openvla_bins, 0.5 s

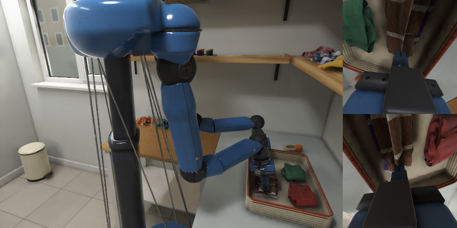R 420 323 915, 26 93 26, 91 -15 -40, 3. L 494 251 1109, 26 93 25, -90 15 40, 2. Base. Camera 1460, -2 -94 -35

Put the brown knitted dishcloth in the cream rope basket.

125 130 129 128 128 128 0 125 130 130 128 128 128 0 128 128 128
